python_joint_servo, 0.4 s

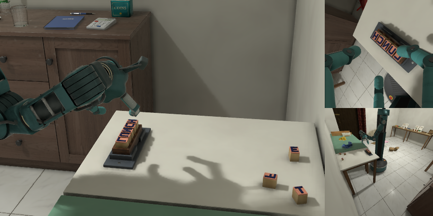R joints 75 23 100 91 -110 122, 357 -284 162, 55 34 -76, -64 -41 -65, 70, tips 0 -43 152, 38 22 153, -37 22 153. Torso joints 622. Base. Camera -320 -1087 642, 65 63 -43, 68 -73 -3
arm.servo_j([1.311, 0.405, 1.749, 1.595, -1.911, 2.126])
arm.gripper.move(0.070)
arm.move_thumb(0.000, -0.043, 0.152)
arm.move_index(0.038, 0.022, 0.153)
arm.move_middle(-0.037, 0.022, 0.153)
torso.move(0.622)
base.move(0.000, 0.000, 0.000)

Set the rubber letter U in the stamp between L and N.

arm.servo_j([1.333, 0.429, 1.752, 1.619, -1.930, 2.158])
arm.move_thumb(0.000, -0.044, 0.152)
arm.move_middle(-0.038, 0.022, 0.153)
